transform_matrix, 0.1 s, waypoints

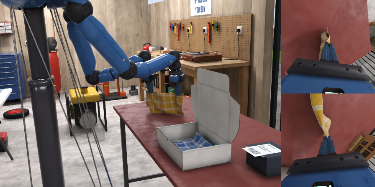R 623 38 139, 18 17 -97, 69 68 25, 2. L 495 170 139, 18 18 -97, 69 67 25, 3. Base. Camera -19 -1519 527, 25 94 -22, 96 -27 -5
right matrix: -0.698 0.694 0.177 0.623 0.716 0.676 0.173 0.038 0.000 0.247 -0.969 0.139; gripper: 0.002
left matrix: -0.698 0.694 0.179 0.495 0.716 0.675 0.177 0.170 0.002 0.251 -0.968 0.139; gripper: 0.003
base: 0.000 0.000 0.000

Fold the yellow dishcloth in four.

right matrix: -0.697 0.695 0.178 0.603 0.717 0.675 0.174 0.018 0.001 0.249 -0.969 0.119; gripper: 0.000
left matrix: -0.697 0.694 0.180 0.475 0.717 0.675 0.176 0.150 0.001 0.252 -0.968 0.119; gripper: 0.005
